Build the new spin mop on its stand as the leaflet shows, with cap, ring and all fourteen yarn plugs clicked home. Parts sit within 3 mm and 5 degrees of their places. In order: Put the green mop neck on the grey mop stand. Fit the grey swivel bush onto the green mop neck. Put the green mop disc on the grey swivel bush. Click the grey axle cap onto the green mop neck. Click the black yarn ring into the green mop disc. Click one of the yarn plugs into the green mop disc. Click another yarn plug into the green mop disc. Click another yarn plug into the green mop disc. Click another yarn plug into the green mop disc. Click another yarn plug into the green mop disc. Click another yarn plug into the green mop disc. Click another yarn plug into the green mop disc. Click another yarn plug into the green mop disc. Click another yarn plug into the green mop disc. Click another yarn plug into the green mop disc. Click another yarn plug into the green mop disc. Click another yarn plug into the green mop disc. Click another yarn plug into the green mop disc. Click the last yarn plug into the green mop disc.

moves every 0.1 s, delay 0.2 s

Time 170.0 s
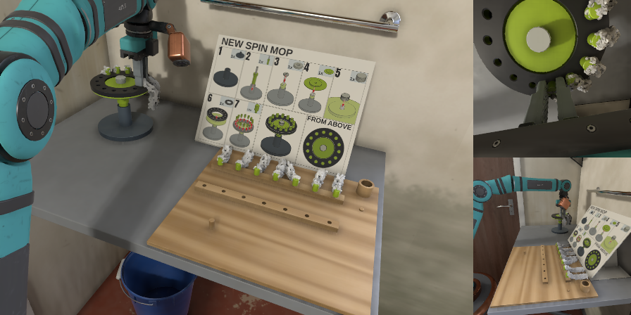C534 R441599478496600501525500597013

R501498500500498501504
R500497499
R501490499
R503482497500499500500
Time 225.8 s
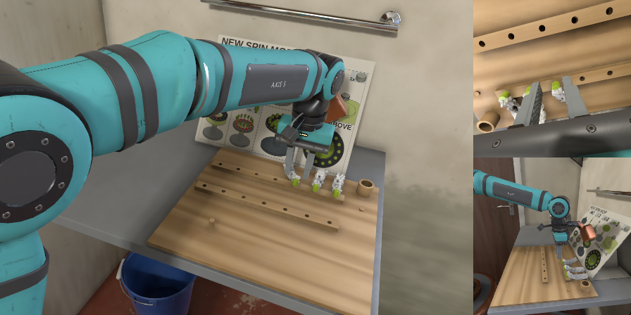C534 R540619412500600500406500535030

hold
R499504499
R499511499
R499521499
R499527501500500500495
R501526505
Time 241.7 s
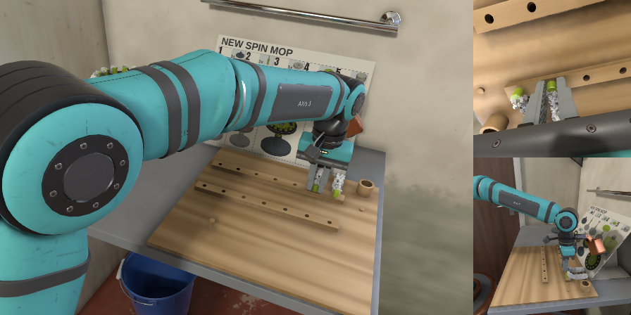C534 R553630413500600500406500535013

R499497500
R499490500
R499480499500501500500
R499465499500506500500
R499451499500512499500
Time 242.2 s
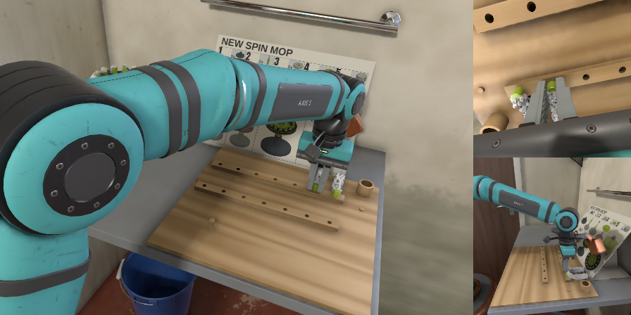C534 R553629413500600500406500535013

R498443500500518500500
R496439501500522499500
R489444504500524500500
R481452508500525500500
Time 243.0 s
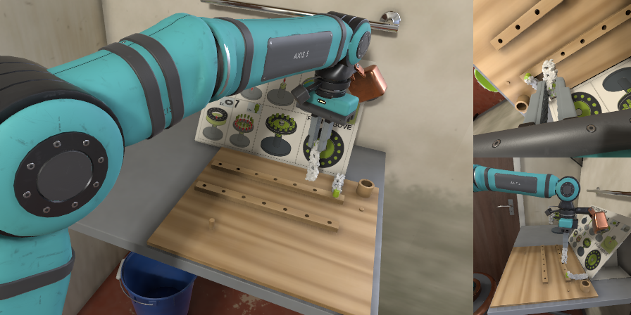C534 R548602416500600500426500567013

R443491525500526500500
R440494526500526500500
R440495527500526500500
R440496527500526500500
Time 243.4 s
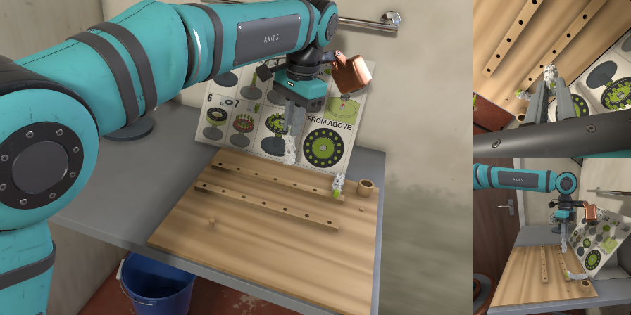C534 R533598423500600500447500585013

R440496527500526501500
R439496527500526501500
R439496527500526501500
R439496527500526500500
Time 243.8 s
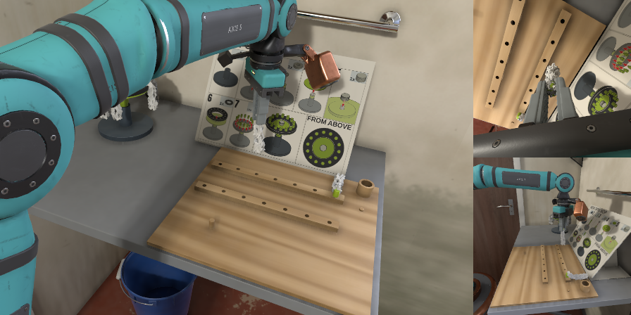C534 R516597431500600500472500596013

R439496527500526500500
R439496527500526500500
R439496527500526500500
R439496527501526501500
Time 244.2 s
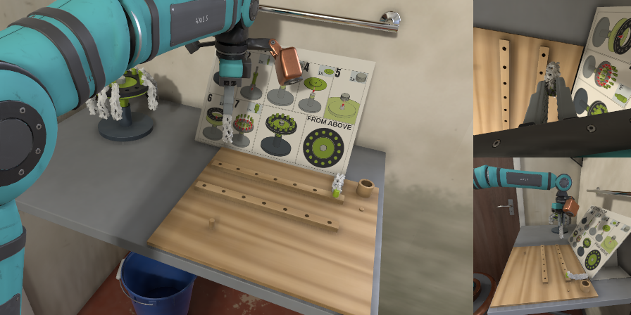C534 R498596440500600500500500600013

R440496527501526501500
R440496527501525501500
R439496528500525501500
R438497529500524500500
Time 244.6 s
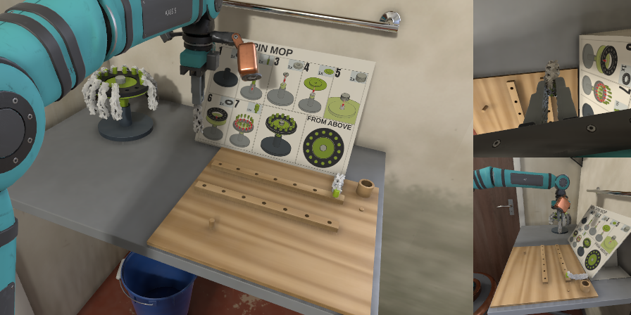C534 R480595449500600500527500596013

R441497529500521500500
R446497528500517500500
R452498526500512501500
R456498525500508501500
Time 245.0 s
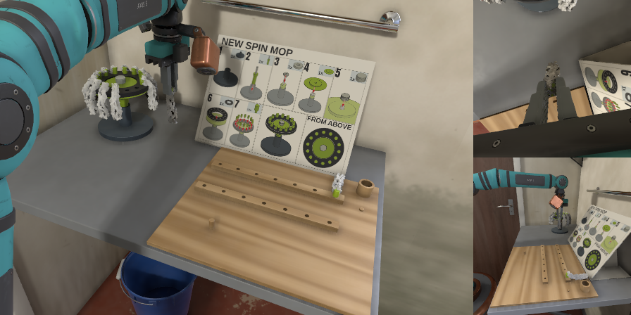C534 R462595458501600500550500587013

R458498525
R461498524
R466499522
R472499518
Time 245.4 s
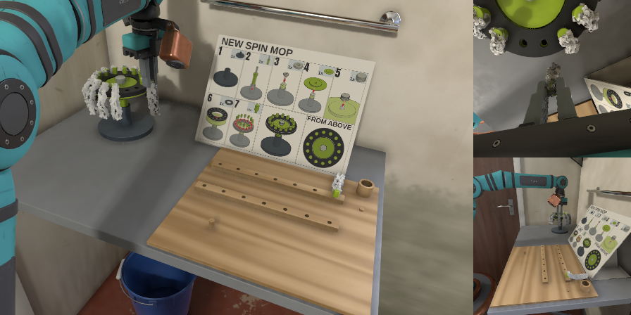C534 R448594466500600500557500582013

R482499511
hold
hold
hold
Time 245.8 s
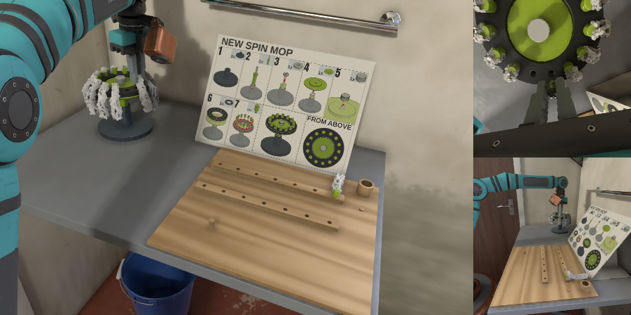C534 R440594472500600500557500582013

hold
hold
hold
R501498499500501500500
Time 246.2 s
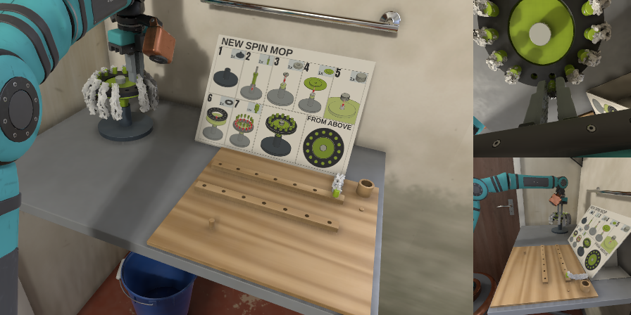C534 R440594472500600500557500582013

R502498498
hold
hold
R501499499
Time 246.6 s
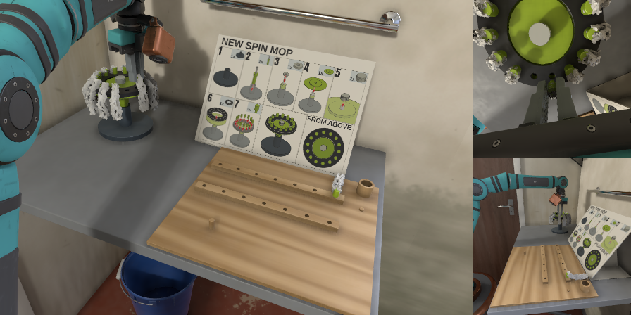C534 R440594472500600500558500582013

hold
hold
hold
R498501501501500501500
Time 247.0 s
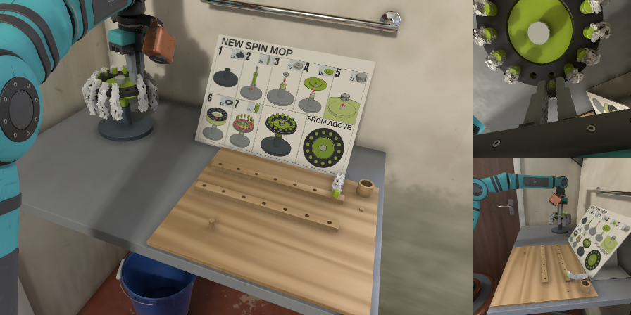C534 R440594472500600500558500582013

R496504502502500502500
R496507503
R498508501
R500509500
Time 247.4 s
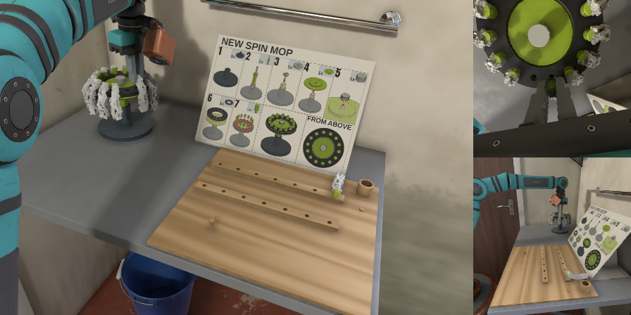C534 R439595472499600501558500582013

R501510499501500501500
R502510498502500502500
R502509497503500504500
R503510497503500504500
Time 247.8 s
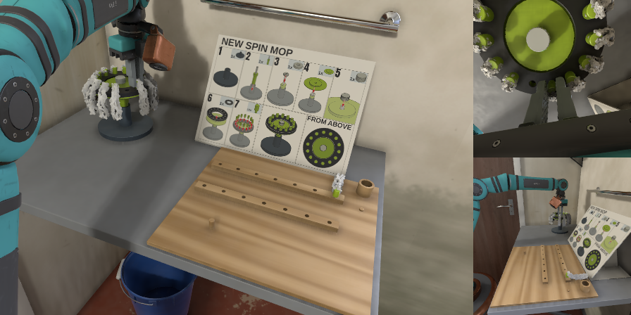C534 R439599473498600501558500582013

R502511497502500504500
R502511499
hold
R501510500
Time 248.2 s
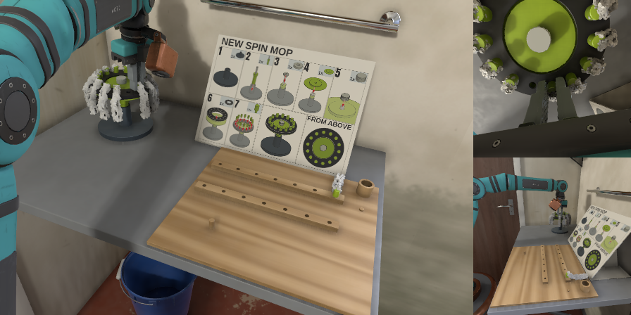C534 R439600472494600505558499582013

hold
R500509500500500500500
hold
hold
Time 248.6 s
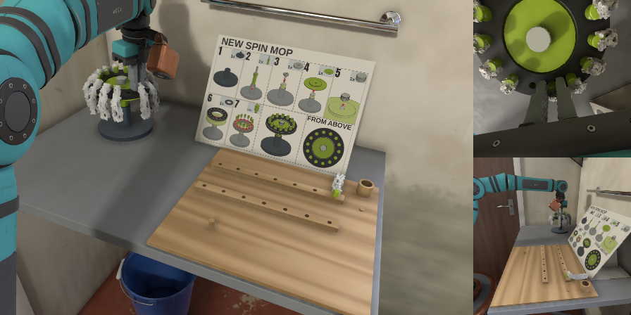C534 R440600472493600505558500582013

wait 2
R500503501498499498500
R499498502497498497500
R500496505497493496500
R501495507498487496500
R502495509499481497500
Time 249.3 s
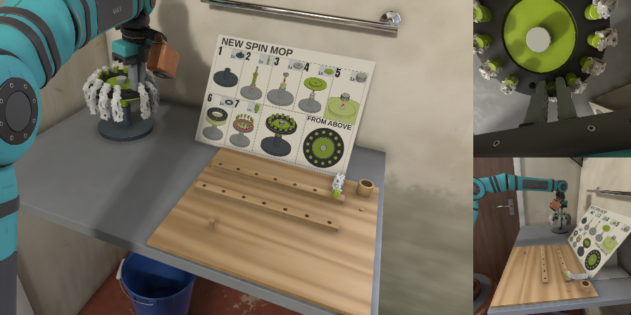C534 R440600472494600504557500582013

R504496510499478498500
R504497511500477499500
R504498510500477500500
R503498508501480500500
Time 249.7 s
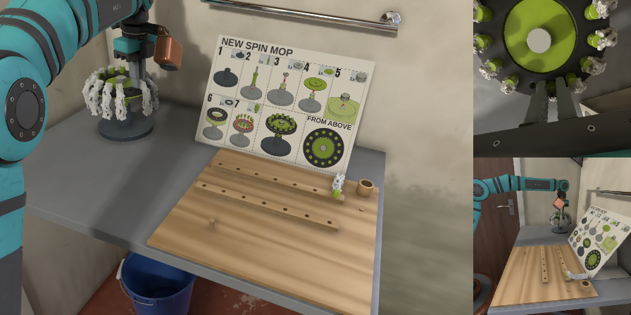C534 R440599475498600501543500590013

R502498506501485500500
R502498504501491500500
R501498502500495500510
R501498500500498500505
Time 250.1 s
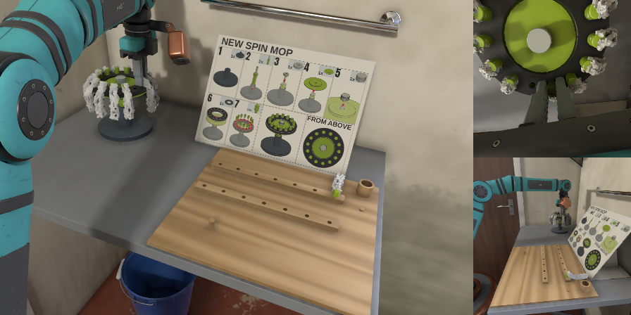C534 R441599478498600500523500597013

hold
hold
R501497499
R501490499
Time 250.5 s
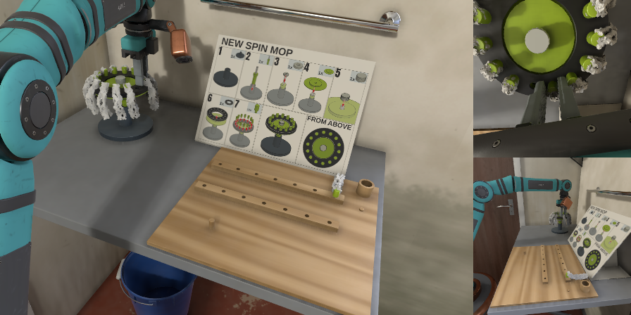C534 R441599479498600500519500598018

R502482498500499500500
R513475490500495500500
R526474481500491499500
R543480470500486499500
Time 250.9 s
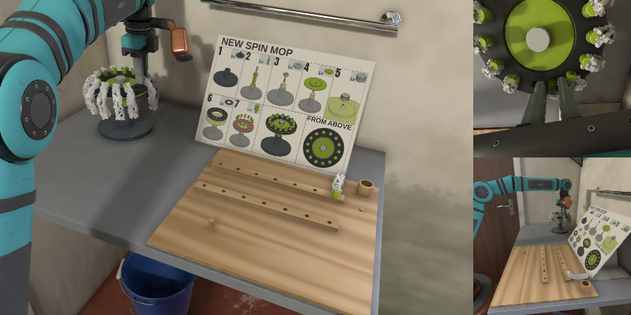C534 R441597479498600500519500598018

R555489463500483499500
R562499459500480499500
R565504458500479499500
R566508458500478499500
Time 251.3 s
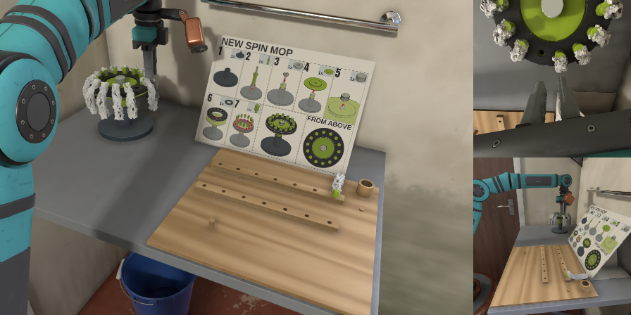C534 R451591472499600500507500600018

R566509459500478499500
R566510459500478499500
R566511459501479499500
R566511460501479499500
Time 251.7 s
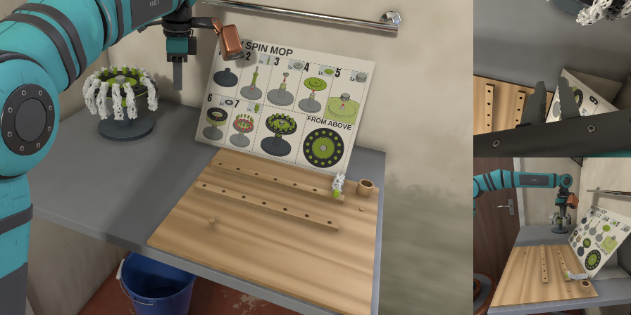C534 R470593460499600500485500599018

R566511459500479499503
R566511460500479499500
R566511459500478499500
R565511459500478500500
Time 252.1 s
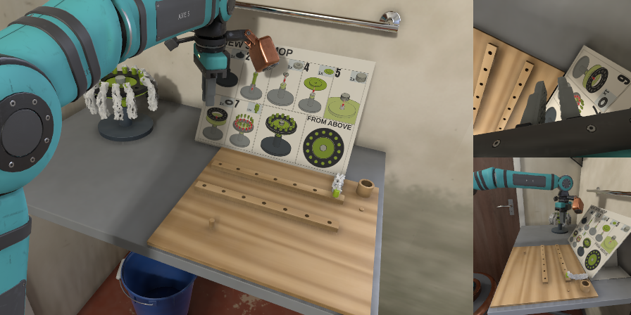C534 R490597448500600500463500593021

R565511459500478500500
R565511460500479500500
R566511460500479499504
R566510459500479499500
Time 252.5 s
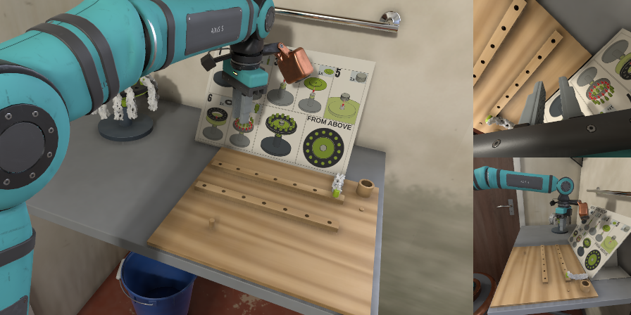C534 R510601436499600500443500582021

R566511459500478499500
R565511459500478499500
R565511460500478499505
R565511460500479499500
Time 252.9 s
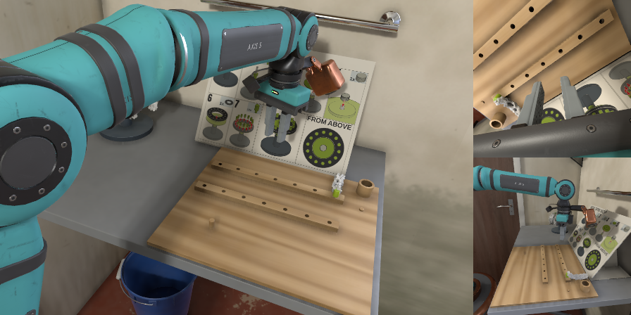C534 R530604424499600500426499567025

R564512461500479499500
R558519464500481499500
R549526469500484499500
R534529478500489500500
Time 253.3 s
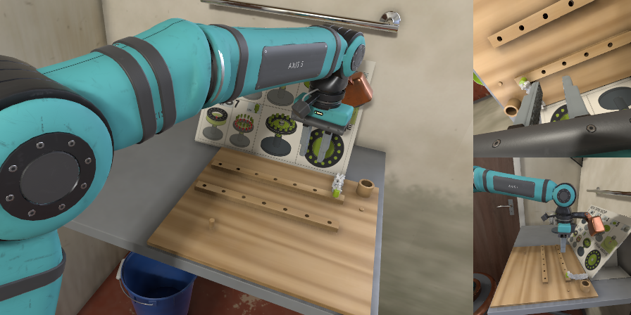C534 R550608412500600500413500548030

R519527487
R508519494
hold
hold
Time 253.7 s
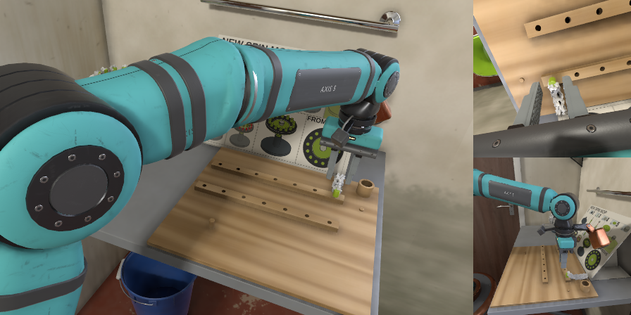C534 R562616404499600500406499535030

R499500499500500499500
R499499499
hold
R499500499
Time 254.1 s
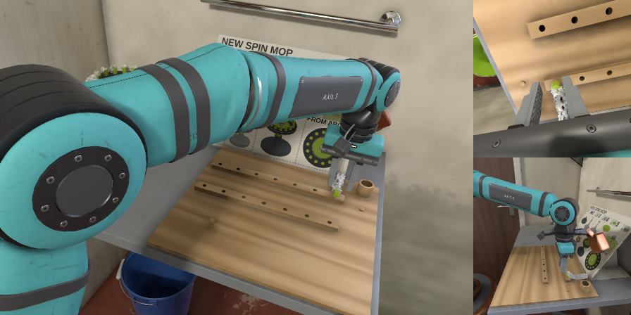C534 R563619403499600500406499535030

R499507499
R499514500
R501517506
R503515513500500500490
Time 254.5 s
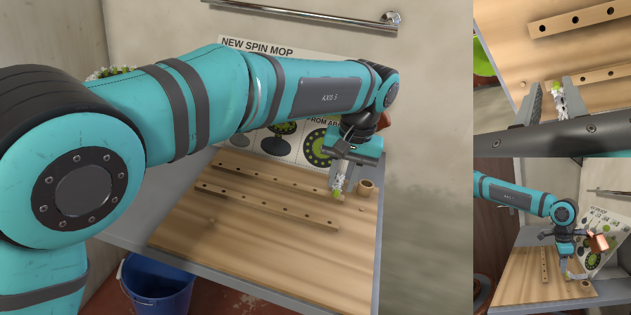C534 R563620403500600500406500535030

R505511518
R505507518
R504504513
hold
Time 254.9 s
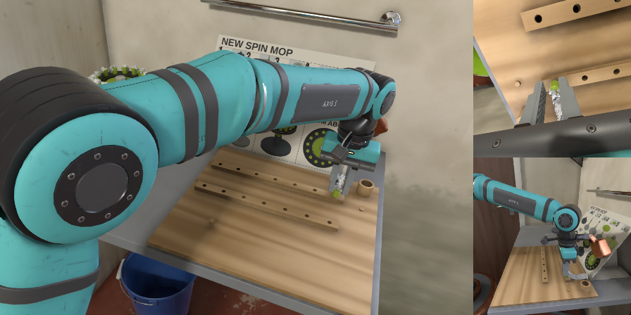C534 R564625407500600500406500535020

hold
hold
R499499500500500500480
hold
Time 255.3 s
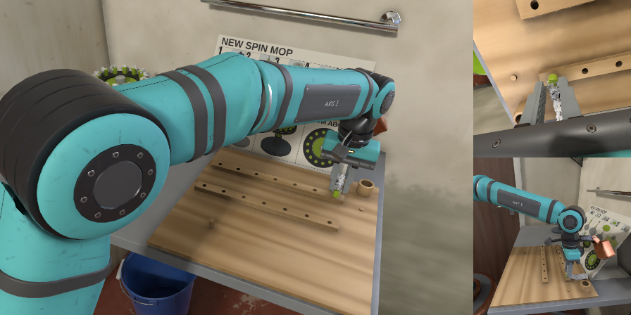C534 R565626409500600500406500535020

hold
hold
hold
hold
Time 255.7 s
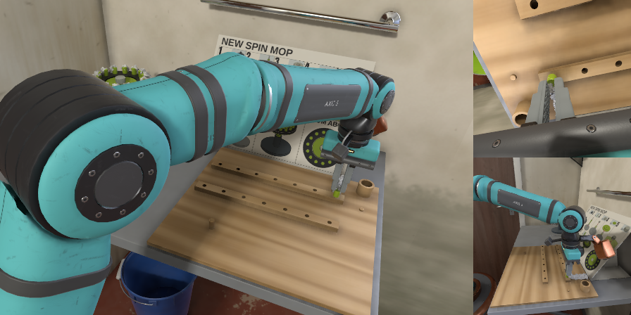C534 R565626409500600500406500535009

hold
hold
hold
hold
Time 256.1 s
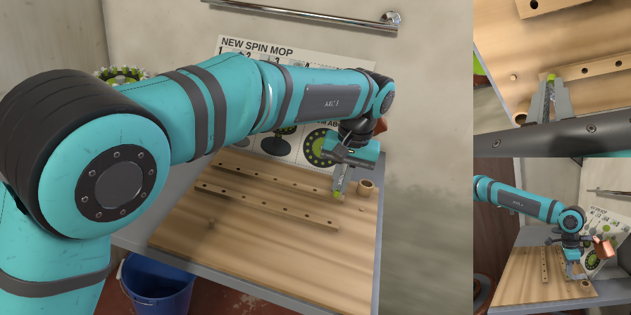C534 R565626409500600500406500535009

hold
R499490499
R499480499
R499463500500505500500
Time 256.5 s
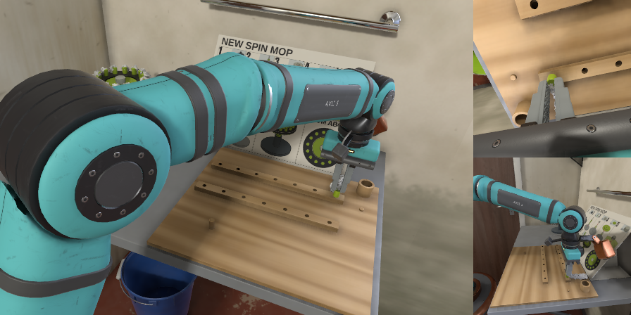C534 R565626409500600500406500535009

R498449500500511500500
R497439501500518500500
R493437501500522500500
R485442505500525500500
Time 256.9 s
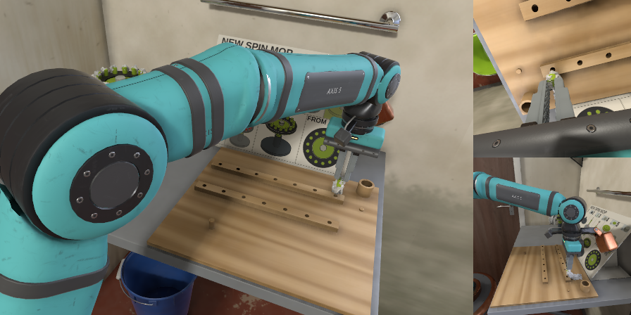C534 R565616409500600500408500540009

R476451509500526500500
R464463515500526500500
R455473519500526500500
R446483523500526500500
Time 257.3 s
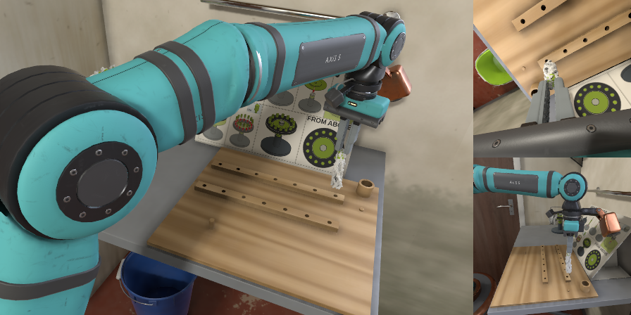C534 R561599411500600500422500562009

R440489525500526500500
R436493527500526500500
R434494528500526500500
R434495528500526500500
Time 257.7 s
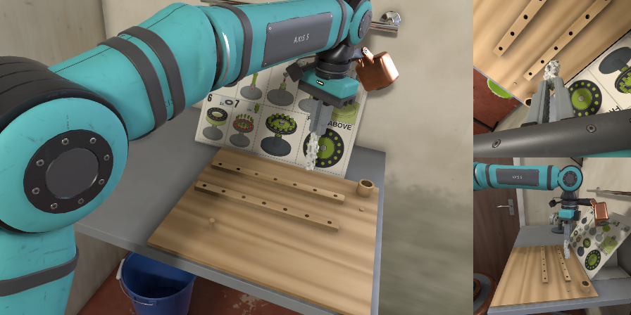C534 R546594418500600500442500581009

R434496528500526500500
R434496528500526500500
R434496528500526501500
R433496529500526501500
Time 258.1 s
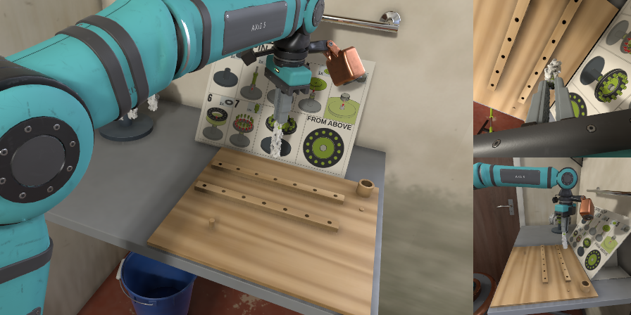C534 R527593427501600500466500594009

R433496528500526501500
R433496528500526500500
R433496528500527500500
R433496528500527500500
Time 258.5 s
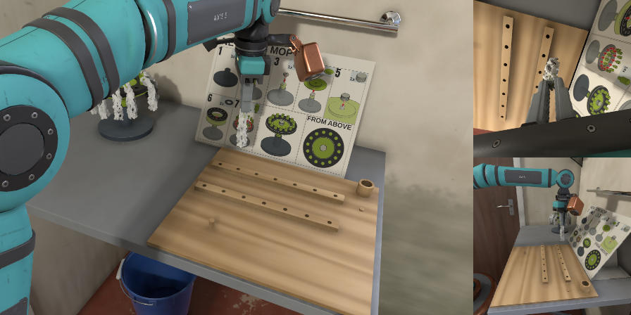C534 R507592436500600500493500600009

R433496529500526501500
R434496529501526501500
R434495529501526501500
R434496529500526500500
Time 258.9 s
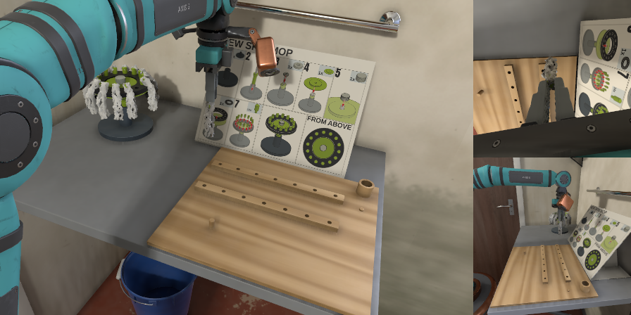C534 R487592445501600499520500598009

R434496529500524500500
R438497529500520501500
R444497528500516501500
R450498526500511501500
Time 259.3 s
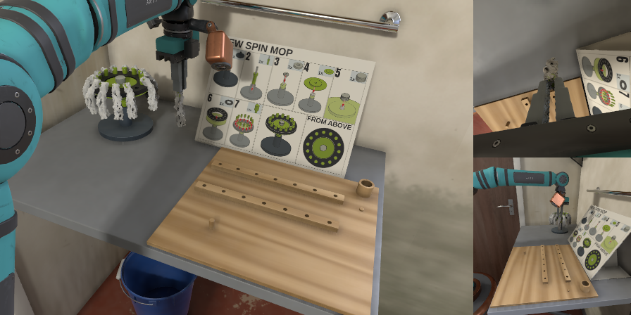C534 R468591455501600500546500589009

R455498525500508501500
R458498524
R461498524
R466499522
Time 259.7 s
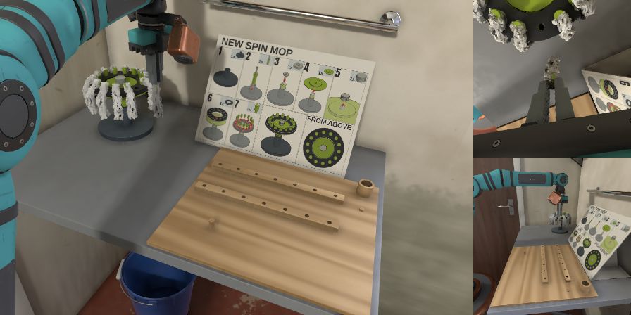C534 R453590463500600499556500583009

R472499518
R482499511
hold
R496498501
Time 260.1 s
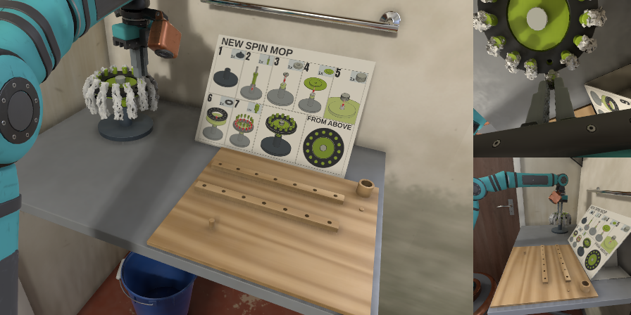C534 R442590470500600499557500582009

R499498500
hold
hold
hold
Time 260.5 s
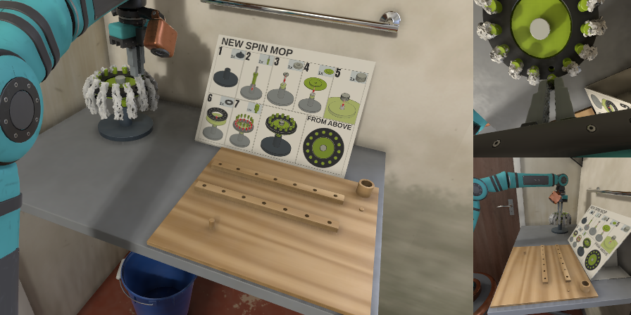C534 R441590471500600500557500582009

hold
hold
hold
R498502501501500500500
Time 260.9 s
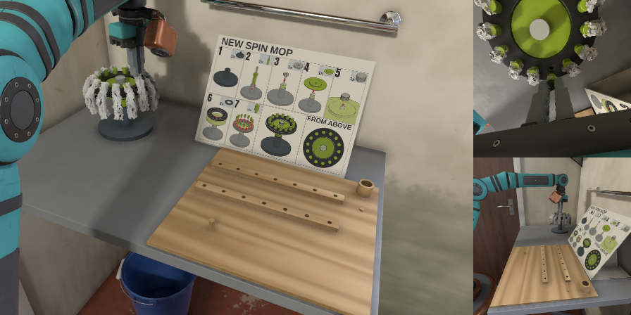C534 R441590471500600500557500582009

R496505502501500501500
R496507502
R498508501
R500509500
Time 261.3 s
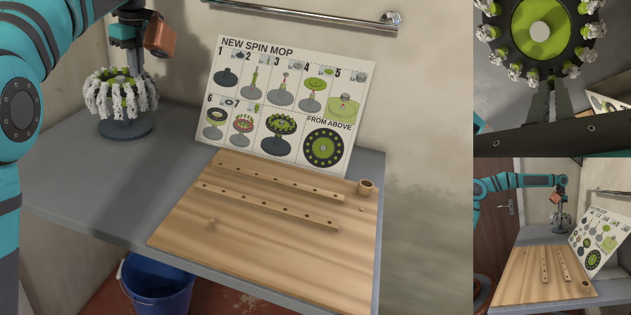C534 R440591472499600500557500582009

R501510499501500501500
R502511498502500502500
R503510497503500504500
R503511496503500504500
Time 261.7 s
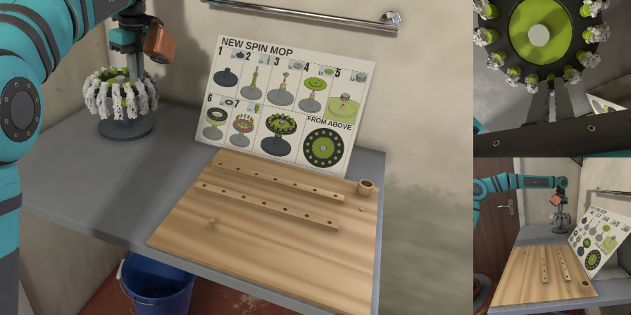C534 R440595472499600501557500582009

R503512497503500504500
R502512498
hold
hold
